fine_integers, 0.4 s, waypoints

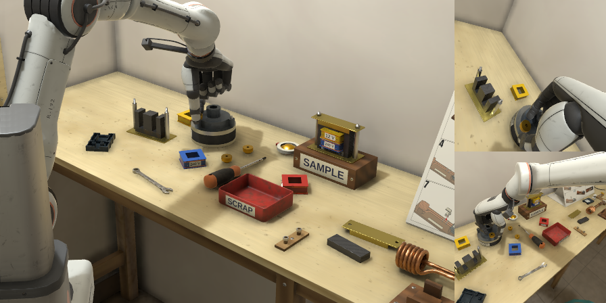R 639 -340 88, 1 1 -100, 97 -23 1, 18, tips 21 39 176, 22 95 178, 9 62 104, -14 57 93, -31 56 84. Base. Camera -1066 -263 799, 90 -8 -43, -8 -100 1
63850,-33958,8764,24640,19484,201,1772,2130,3905,17633,2187,9461,17783,875,6151,10408,-1362,5664,9270,-3050,5563,8395,0,0,0

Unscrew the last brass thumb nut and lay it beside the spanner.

63919,-33916,8664,25083,18790,132,1647,2120,4104,17633,2110,9210,17783,844,6202,10464,-1367,5685,9401,-3044,5496,8499,3,-5,-2
